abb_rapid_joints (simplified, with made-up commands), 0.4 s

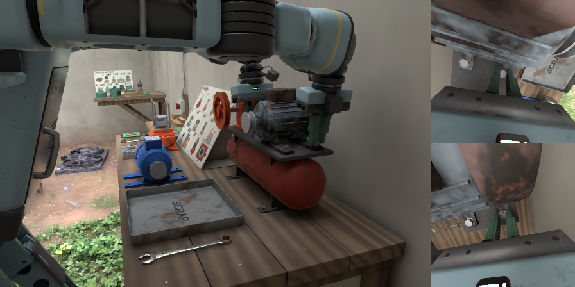R joints 106 9 -95 41 -79 79 -56, 651 -102 192, 0 18 -98, 100 -5 -1, 14. L joints 117 17 -113 72 -69 65 -39, 576 73 192, 1 -18 -98, -100 -3 0, 14. Torso joints 466. Base. Camera 185 -695 378, 32 91 -26, 94 -34 -2
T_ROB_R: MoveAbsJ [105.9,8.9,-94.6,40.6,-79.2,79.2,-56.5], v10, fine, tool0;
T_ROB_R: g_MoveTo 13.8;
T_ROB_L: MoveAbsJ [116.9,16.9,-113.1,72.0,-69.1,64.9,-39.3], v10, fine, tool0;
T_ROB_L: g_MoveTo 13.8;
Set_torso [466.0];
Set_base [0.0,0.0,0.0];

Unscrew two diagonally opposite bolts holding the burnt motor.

T_ROB_R: MoveAbsJ [105.2,9.2,-92.7,41.5,-81.2,79.4,-108.0], v20, fine, tool0;
T_ROB_R: g_MoveTo 0.3;
T_ROB_L: MoveAbsJ [120.1,15.8,-119.1,72.1,-63.3,61.7,10.8], v60, fine, tool0;
T_ROB_L: g_MoveTo 0.3;
